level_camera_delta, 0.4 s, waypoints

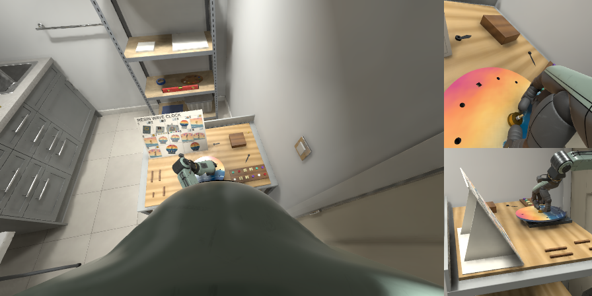R -93 908 385, 1 100 0, 92 -1 40, 16, tips 23 31 128, 23 80 130, 8 53 80, -13 50 71. Base. Camera 968, 0 85 53, 100 0 0

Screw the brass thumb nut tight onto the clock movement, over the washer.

R500500501500492500499t500501501i500501500m500500508r500499508 B500500500
